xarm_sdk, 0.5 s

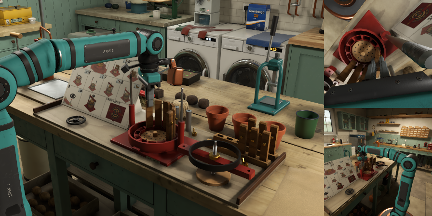R 590 141 151, 0 0 -100, 15 99 0, 11. Camera 15 -969 660, 45 80 -39, 87 -49 0
arm.set_servo_cartesian([590.2, 141.5, 151.1, -179.8, 0.2, 171.3])
arm.set_gripper_position(82)

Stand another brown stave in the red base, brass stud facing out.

arm.set_servo_cartesian([589.8, 141.5, 150.0, -179.8, 0.1, 171.3])
arm.set_gripper_position(167)
